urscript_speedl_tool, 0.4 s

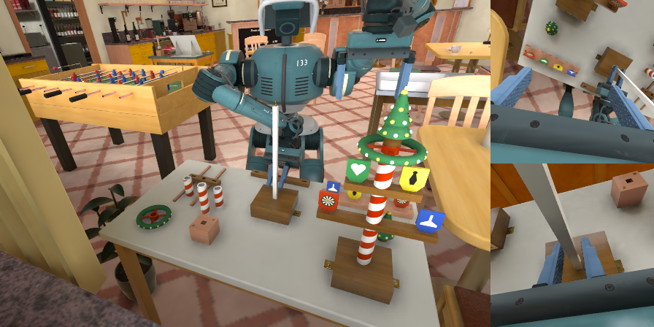R 66 452 663, -33 52 -78, -92 0 39, 26. L 258 165 573, 0 100 0, -98 0 19, 110. Base. Camera 550, -3 49 87, 100 5 0

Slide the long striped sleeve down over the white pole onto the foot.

speedl(in_tool([-0.016, 0.003, -0.048, 0.00, 0.00, 0.00]), a=5) # right
rq_move(195) # right
speedl(in_tool([0.000, 0.000, 0.000, 0.00, 0.00, 0.00]), a=5) # left
rq_move(0) # left
set_base([0.000, 0.000, 0.000])
